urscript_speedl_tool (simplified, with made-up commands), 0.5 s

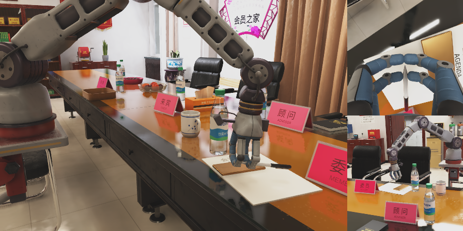R 178 320 711, -11 99 0, -1 0 100, 0, tips 18 -8 130, 18 5 130, -18 11 130, -18 -12 130. Camera 373, 0 24 97, 100 1 0

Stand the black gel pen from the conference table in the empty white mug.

speedl(in_tool([0.082, 0.020, -0.034, 0.04, 0.16, -0.24]), a=5)
rq_move(255)
set_thumb([0.000, 0.000, 0.000])
set_index([0.000, 0.000, 0.000])
set_middle([0.000, 0.000, 0.000])
set_ring([0.000, 0.000, 0.000])
